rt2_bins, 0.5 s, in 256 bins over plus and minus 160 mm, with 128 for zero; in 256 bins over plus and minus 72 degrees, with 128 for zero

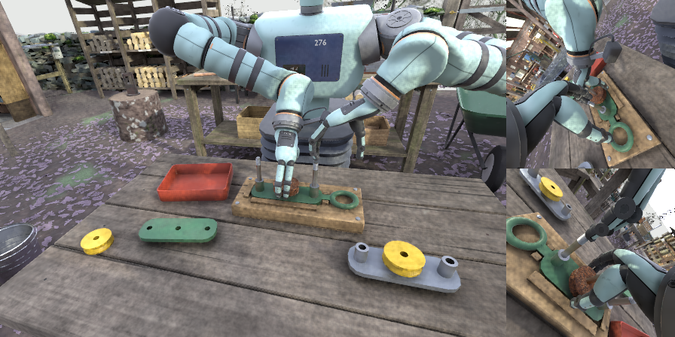R 469 0 61, 3 -5 -100, 100 0 3, 61, tips 13 2 105, 18 76 106, 3 76 105. L 454 99 136, 0 -1 -100, -12 99 -1, 69, tips 13 2 105, 18 -80 105, 3 -80 105. Base. Camera 932 79 377, -82 -27 -50, -28 96 -7

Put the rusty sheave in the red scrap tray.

0 128 128 128 128 127 128 152 128 138 128 128 121 128 128 119 128 128 129 122 128 128 128 36 128 128 128 128 128 128 128 128 128 128 128 128
